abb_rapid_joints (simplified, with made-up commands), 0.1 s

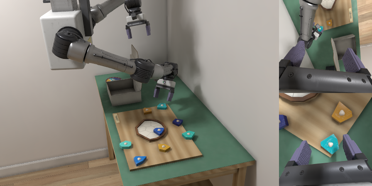R joints 67 1 -98 63 78 -103 10, 485 -11 87, -28 -42 -86, -83 56 0, 79. L joints 116 27 -93 125 -75 71 -5, 369 10 456, 13 -24 -96, -96 20 -18, 94. Torso joints 512. Base. Camera 437 -1509 877, -5 89 -45, 100 3 -5
T_ROB_R: MoveAbsJ [67.1,1.0,-97.8,63.3,78.0,-103.0,10.4], v10, fine, tool0;
T_ROB_R: g_MoveTo 79.1;
T_ROB_L: MoveAbsJ [116.1,27.3,-92.9,125.2,-75.2,71.4,-4.7], v10, fine, tool0;
T_ROB_L: g_MoveTo 94.0;
Set_torso [511.9];
Set_base [0.0,0.0,0.0];

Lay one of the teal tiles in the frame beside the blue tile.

T_ROB_R: MoveAbsJ [66.9,0.0,-98.5,62.5,76.9,-102.3,8.3], v80, fine, tool0;
Set_base [-0.2,0.0,0.0];
